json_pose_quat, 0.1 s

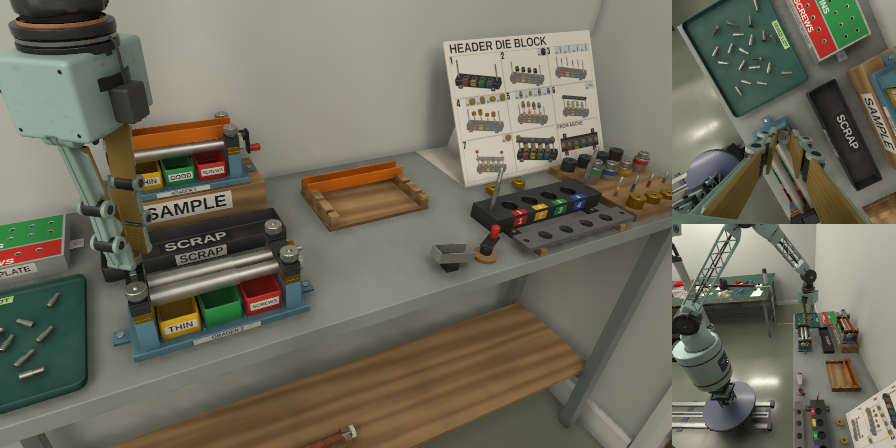R 764 255 122, 0 0 -100, 81 -59 0, 24. Base. Camera 235 219 472, 75 -36 -56, -42 -91 3
{"arm": {"position": [0.764, 0.255, 0.122], "rotation": [0.002, 0.891, 0.455, -0.002], "gripper": 0.024}, "base": [0.000, 0.000, 0.000]}

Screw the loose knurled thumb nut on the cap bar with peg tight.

{"arm": {"rotation": [0.002, 0.894, 0.448, -0.001], "gripper": 0.012}}
